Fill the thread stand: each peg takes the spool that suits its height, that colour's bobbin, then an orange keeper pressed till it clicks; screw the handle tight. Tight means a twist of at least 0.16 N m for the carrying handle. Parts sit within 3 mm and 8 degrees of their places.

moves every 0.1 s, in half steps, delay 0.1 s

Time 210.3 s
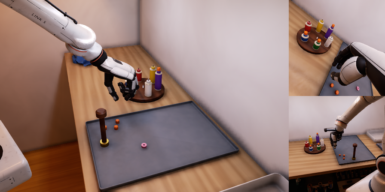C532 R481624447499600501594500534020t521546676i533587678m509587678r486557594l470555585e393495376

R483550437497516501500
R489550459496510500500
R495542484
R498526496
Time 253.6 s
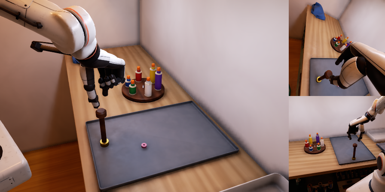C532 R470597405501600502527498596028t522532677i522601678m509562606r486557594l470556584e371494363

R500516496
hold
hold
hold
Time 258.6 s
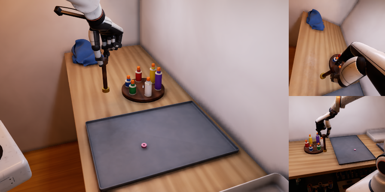C532 R464590470499600498526502597016t521540676i521591678m510564589r485561579l469560572e388494372

R558492588
R568492578
R579496568504498498500
R588500559
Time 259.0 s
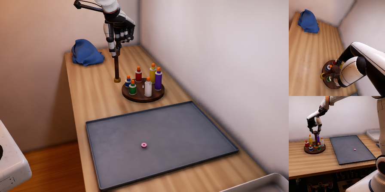C532 R476588490499600498526502597016t521540676i521591678m510564589r485561579l469560572e402499386

R596508545
R596518534
R582536521
R559550513
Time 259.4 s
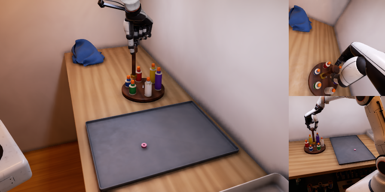C532 R496590501499600498524502597016t521540676i521591678m510564589r485561579l469560572e418510399

R533546503
R513534498
R502518497
hold
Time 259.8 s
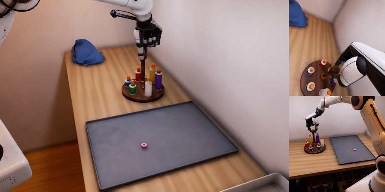C532 R504600503499600499525501597016t521540676i521591678m510564589r485561579l469560572e424517403

hold
hold
hold
hold
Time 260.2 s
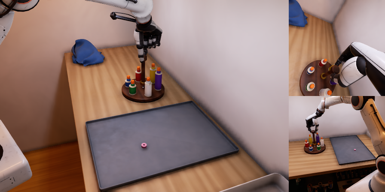C532 R504600503500600500525500597016t521540676i521591678m510564589r485561579l469560572e424516403

hold
R498496496
hold
hold
hold
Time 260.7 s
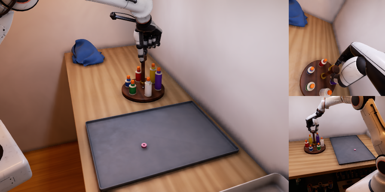C532 R504600503500600500525500597016t521540676i521591678m510564589r485561579l469560572e424516403

R501498498
R501502498
R501504498
R498504499
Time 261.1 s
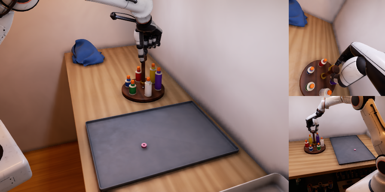C532 R504601503500600500525500597016t521540676i521591678m510564589r485561579l469560572e424516403

R498504499
R499506497
R499506497
R499506497
